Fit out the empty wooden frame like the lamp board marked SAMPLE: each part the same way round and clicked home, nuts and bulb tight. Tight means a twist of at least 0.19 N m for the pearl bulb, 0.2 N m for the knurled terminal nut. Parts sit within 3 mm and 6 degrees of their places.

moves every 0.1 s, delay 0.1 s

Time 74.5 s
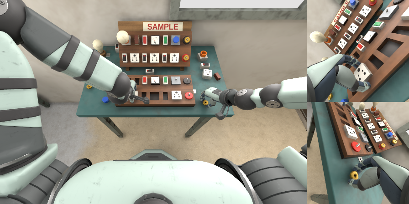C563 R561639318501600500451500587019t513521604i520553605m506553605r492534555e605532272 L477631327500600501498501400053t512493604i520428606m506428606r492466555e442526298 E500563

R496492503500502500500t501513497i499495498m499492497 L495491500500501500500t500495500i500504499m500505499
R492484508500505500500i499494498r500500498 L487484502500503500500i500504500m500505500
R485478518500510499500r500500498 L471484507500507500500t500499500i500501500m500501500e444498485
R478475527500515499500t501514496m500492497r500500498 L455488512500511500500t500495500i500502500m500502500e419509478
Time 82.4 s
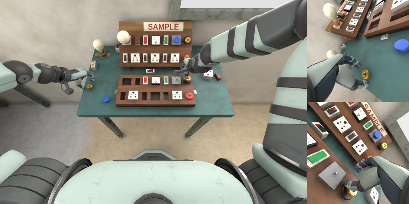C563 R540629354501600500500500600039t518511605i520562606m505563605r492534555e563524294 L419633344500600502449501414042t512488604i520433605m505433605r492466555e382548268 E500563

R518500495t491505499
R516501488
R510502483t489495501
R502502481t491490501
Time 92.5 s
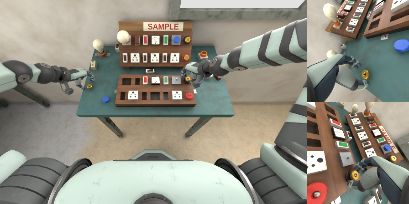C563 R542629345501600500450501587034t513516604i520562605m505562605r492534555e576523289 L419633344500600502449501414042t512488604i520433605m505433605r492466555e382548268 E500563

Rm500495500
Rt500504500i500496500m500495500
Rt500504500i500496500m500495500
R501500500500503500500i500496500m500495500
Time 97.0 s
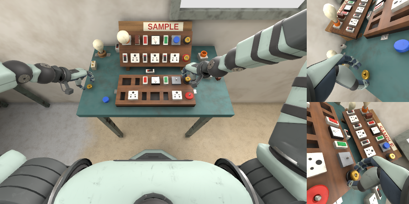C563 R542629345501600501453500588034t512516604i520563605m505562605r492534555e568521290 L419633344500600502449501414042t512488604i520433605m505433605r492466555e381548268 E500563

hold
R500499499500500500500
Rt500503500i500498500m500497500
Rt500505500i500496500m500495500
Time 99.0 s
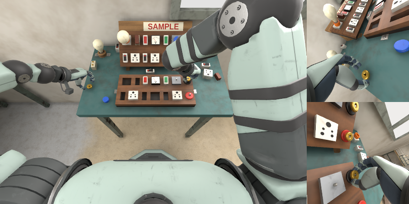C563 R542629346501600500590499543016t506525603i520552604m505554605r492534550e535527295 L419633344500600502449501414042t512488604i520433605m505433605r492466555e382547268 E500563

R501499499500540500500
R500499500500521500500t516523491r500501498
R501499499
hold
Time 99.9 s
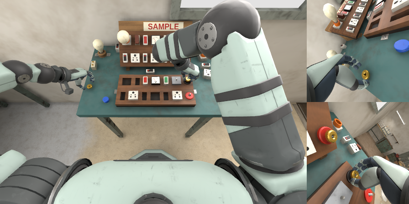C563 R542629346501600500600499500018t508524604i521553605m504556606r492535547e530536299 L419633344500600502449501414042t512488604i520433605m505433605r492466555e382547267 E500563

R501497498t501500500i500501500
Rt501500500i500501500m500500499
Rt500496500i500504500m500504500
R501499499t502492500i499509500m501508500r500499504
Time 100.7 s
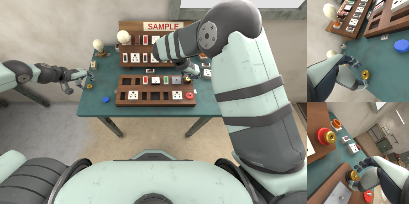C563 R542628346501600500600499500035t512516604i520564605m505563605r492533552e531535299 L419633344500600502449501414042t512488604i520433605m505433605r492466555e382547268 E500563

R501502498501456500500
R501501497501445501500
R500500497500444501500e525476490
R501500499500444500500
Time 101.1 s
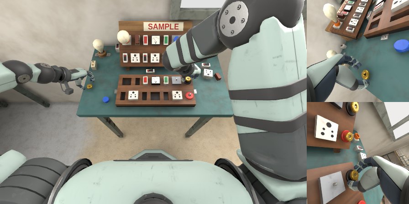C563 R542629346501600500573499568034t512516604i520563605m505563605r492534555e538524294 L419633344500600502449501414042t512488604i520433605m505433605r492466555e382548268 E500563

R501500500500444500500
R501500499500446500500
R501499499501449501500e540494496
R501499499501451501500e530498497
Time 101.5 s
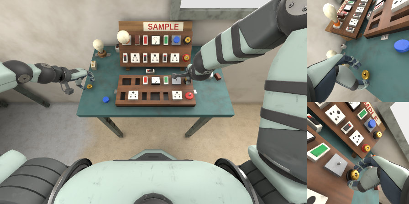C563 R542629345501600499503501600034t512516604i520563605m505563605r492534555e555519291 L419633344500600502449501414042t512488604i520433605m505433605r492466555e382548268 E500563

R500498500501451500500
R501499500501459500500
R502500500500478500500
R501500499500493500500
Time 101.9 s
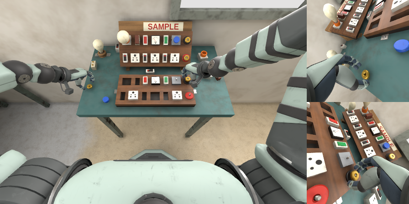C563 R542629345501600501452500588034t512516604i520563605m505563605r492534555e565520291 L419633344500600502449501414042t512488604i520433605m505433605r492466555e382548268 E500563

hold
R500499499
Rt501503500i500498500m500498500
R502499500t501504500i500496500m500496500
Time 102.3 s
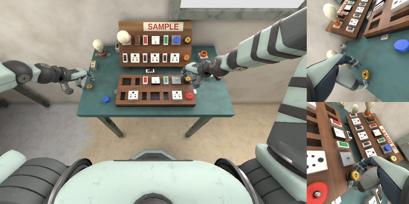C563 R542629345501600500450500587034t512516604i520563605m505563605r492534555e567521291 L419633344500600502449501414042t512488604i520433605m505433605r492466555e382548268 E500563

hold
Rt500503500i500496500m500496500
Rt500503500i500496500m500496500
Ri500496500m500496500
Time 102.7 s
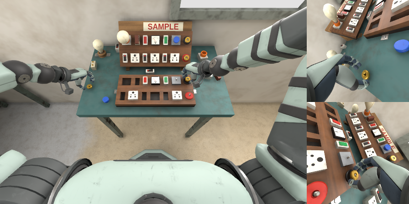C563 R542629345501600500450500587026t513520604i520558605m505558605r492534555e566521291 L419633344500600502449501414042t512488604i520433605m505433605r492466555e382548268 E500563

R500500499500509500500t500503500i500496500m500496500
R500500499499528500500t500503500i500496500m500496500
R500500499499542500500t500499500i500496500m500501500
R500500499500546500500t500503499i499499499m500498499
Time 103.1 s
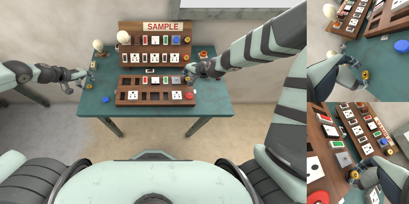C563 R542629346501600499483501599020t512522604i521553605m505556606r492534555e557519290 L419633344500600502449501414042t512488604i520433605m505433605r492466555e381548268 E500563

R500500499501547500500t502514496i498495498m500492496r500500498
R502499500501548500500t502523492i498491496m500487495
R503499500500548500500t502522493i498489497m499486495r500500497e467513505
R504499500500548500500t503521492m499486494
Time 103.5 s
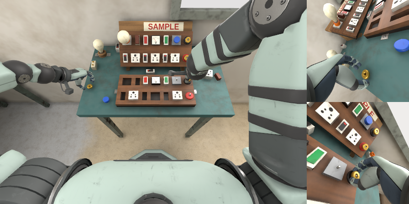C563 R542629346501600500549500587015t510525603i520551604m506556605r492534553e539521291 L419633344500600502449501414042t512488604i520433605m505433605r492466555e382548268 E500563

R504499499501540500500t506522492i498491497m499485494r500500498e488516510
R504499497500522499500t509523491i499493497m499484493r500500498e497510507
Rt511523491r500500498
R502499498501499500500
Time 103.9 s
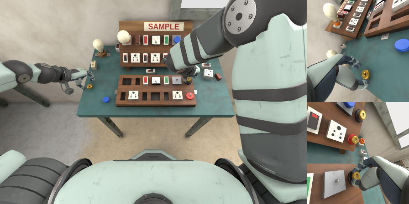C563 R542629346501600500576499564014t506525603i520548603m506557605r492534551e536524292 L420633344500600501449501414042t512488604i520433605m505433605r492466555e382547267 E500563

Rt513523491i499496498m498483492r500500498
R502499498
hold
Rt514523491i498495498m498482492r500501499
Rt512518494i499496499m498485494
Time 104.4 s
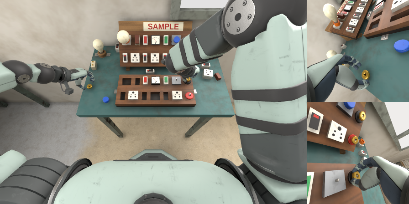C563 R541629346501600501575498566014t507526603i520548603m506557605r492534549e535525293 L419633344500600502449501414042t512488604i520433605m505433605r492466555e382547267 E500563

Rt504507498i500498499m499494498
R503498497t491495500i501501500m501501500r500499501
Rt490491502i501503501
R503497496t490492501m501502500
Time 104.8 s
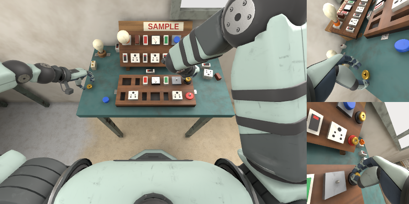C563 R541629347501600502575498566008t517532602i520547603m505557605r492535548e535525292 L419633344500600501449501414042t512488604i520433605m505433605r492466555e382547267 E500563

R503497497i500503500m500501500
Rt496497500i500503500m500502500
R502499499t499493500i500509500m500505499r500500501
Rt502492501i500512501m499506499r500500504
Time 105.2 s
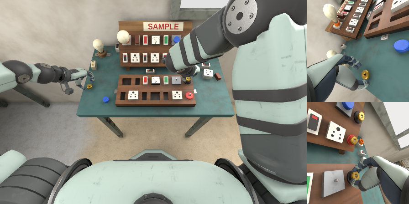C563 R541628346502600501576498565021t507523603i521552604m506561606r492534549e535524293 L419633344500600502449501414042t512488604i520433605m505433605r492466555e382547267 E500563

Rt504494501i499511501m499503499r500500505
Rt504498501i499505501m499499500
Rt503500501r500500503
Ri500499500
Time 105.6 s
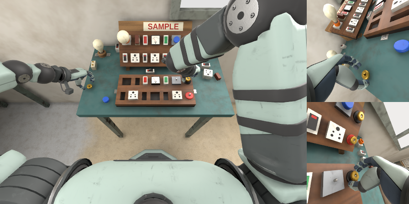C563 R541628346501600501576498566035t510516604i520563605m505565605r492534554e536524293 L419633344500600502449501414042t512488604i520433605m505433605r492466555e382547268 E500563

Ri500499500m500499500
Rt501500500
R500500499
hold
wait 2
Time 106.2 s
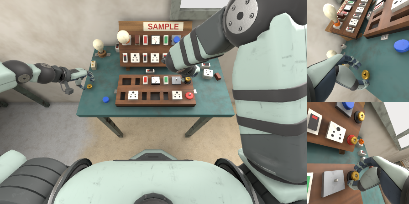C563 R541628346501600501575498566034t512516605i520562605m505563605r492534555e535524293 L419633344500600502449501414042t512488604i520433605m505433605r492466555e382547268 E500563

R501498499 L501502499t500497500i500503500m500503500
R501497499499501501500 L500505499t500495500i500505500m500505500
L500508499i500505500
R501499499500500500500 L500509499t500496500i500505500m500505500
R501500499 L501507499t500496500i500505500m500505500
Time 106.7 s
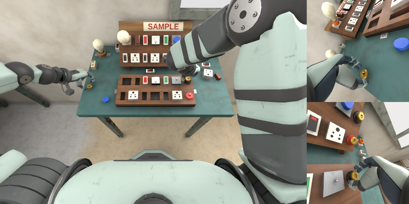C563 R541627347500600500576499565034t512516605i520562605m505563605r492534555e536524293 L419635344500600502449501414034t512484604i520437605m505437605r492466555e382548269 E500563

L501505499t500496500i500505500m500505500
Lt500496500i500505500m500505500
Lt500496500i500505500m500505500
L501499499t500496500i500505500m500505500
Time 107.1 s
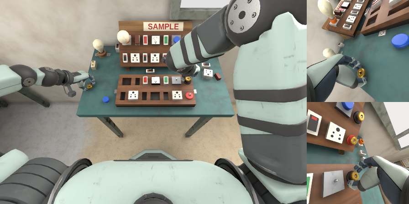C563 R541627347501600501576499565034t512516605i520562605m505563605r492534555e536524292 L419638344500600502449501414024t513480604i520443605m505443605r492466555e382549270 E500563

Lt500501500i500506500m500505500
Lt500496499i500502499m500501499
Lt501488497i499504498m500503498r500500499
Lt502481494i499505497m500505497r500500498
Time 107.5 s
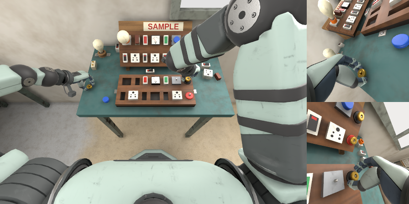C563 R541627347501600501576499565034t512516605i520562605m505563605r492534555e536524292 L419638344500600502449501414020t512480605i520447605m505446605r492466555e382549270 E500563

Lt502482495i498507498m500507498
Lt501486496i499507498r500500498
Lt501490498i499506499m499506498r500500498e498505499
Lr500500498e497509499
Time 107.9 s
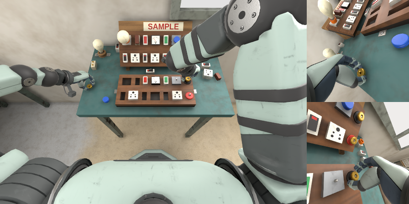C563 R541627347501600501576499565034t512516605i520562605m505563605r492534555e536524292 L419638344500600502449501414018t513477604i520446605m506446605r492466553e382550269 E500563

Rt500499500i500501500 Lt501489497r500500498e496510498
R502496500500498500500t500496500i500504500m500504500 L505493498r500500498
R504492500500494500500t500492500i500508500m500507500 L512486496
R508490501500487501500t500490500i500510500m500510500 L527481493r500500498
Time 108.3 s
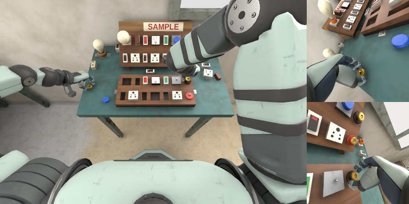C563 R542627347501600500574499567038t512514605i520565605m505565605r492534555e537523292 L421637344500600501449501414018t513477604i520447605m505446605r492466550e381552268 E500563

R511492503500478501500t500490500i500509500m500509500 L542480489e507489508
R514495505500472500500i500506500 L553482487
R515497505500468500500m500503500 L557486486t501488497i499506498r500499499
R515499505500467500500 L557488485t501486496i499507497m500507497r500499499
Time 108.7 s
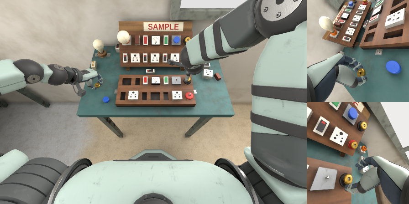C563 R546624349501600500548500588058t512504605i520575605m505575605r492534555e549518290 L439629339500600502449501414018t513477604i520447605m505446605r492466549e386545274 E500563

R515499505500467500500 L558489484t501485496i499508498m500508497
R515499505500467500500 L558490484t502483495i499508497r500499499
R516499505500466500500 L558491484
R516499505501466500500 L558492485e550481531
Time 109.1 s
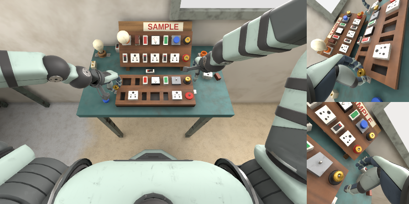C563 R552624351501600499501501600060t512503605i520575605m505575605r492534555e567518288 L463625333500600502449501414018t512477604i521447605m505446605r492464547e402535286 E500563

R515500505501466500500 L558492485t501486496i498507498m500507497e556483528
R514501505500467500500 L558492485e560483522
R514501505500467500500 L557493485t501489497i499505499m500506498e564485517
R514501505500467500500 L557494485e565488511
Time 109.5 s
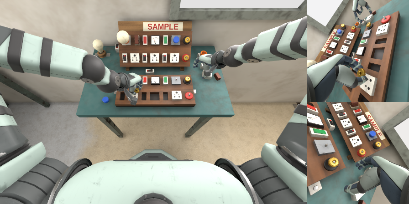C563 R557624353501600499454501589060t512503605i520575605m505575605r492534555e580523287 L488622326500600502449501414018t512477604i520447605m505446605r492464547e427527296 E500563

R514501505501467500500 L557494484e564491506
R514502505501467500500 L557495484e561495501
R514503505500467500500 L557495485e559499497
R513504505500467500500 L557496485e554506496
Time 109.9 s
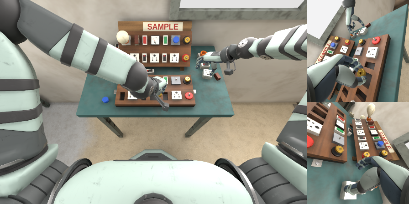C563 R563625356501600500421501561060t512503605i520575605m505575605r492534555e584530290 L510620320500600501449501414018t512477604i520447605m505446605r492464547e447524297 E500563

R512503505500468500500 L556497485e549510495
R510504504500473500500 L548499486e543510494
R508504503500479500500 L540500488e534512496
R505504501500486500500 L527502492e522515501
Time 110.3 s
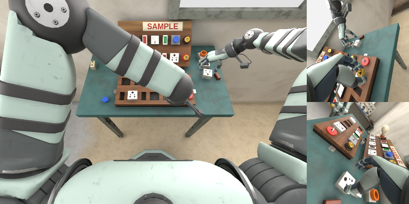C563 R568627359500600500401500515060t512503605i520575605m505575605r492534555e587547297 L535619313500600501449501414018t512477604i520447605m505446605r492464547e472528293 E500563

R502504500500492500500 L515503495e511513503
R500502499500496500500 L505501497e505508503
L501500498
hold
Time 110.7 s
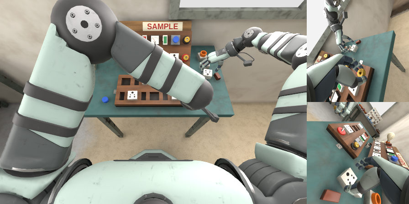C563 R569629359500600500400500504060t512503605i520575605m505575605r492534555e588551298 L541620311500600501449501414018t512477604i520447605m505446605r492464547e475531294 E500563

hold
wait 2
L498499500
R497498499 L497499500
L496499499
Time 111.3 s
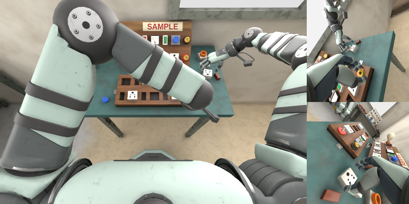C563 R570629359500600500400500504060t512503605i520575605m505575605r492534555e588551298 L542620311501600501449501414018t512477604i520447605m505446605r492464547e475532294 E500563

hold
hold
R499499498
hold
Le498507505
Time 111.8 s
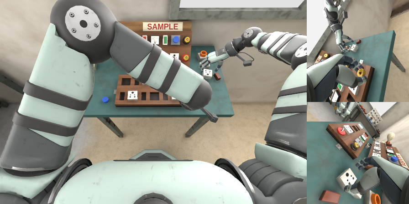C563 R569629359500600500400500504060t512503605i520575605m505575605r492534555e588551298 L541620311501600501449501414018t512477604i520447605m505446605r492464547e475531294 E500563

L500500499e496515511
Le494519514
Le494519513
hold
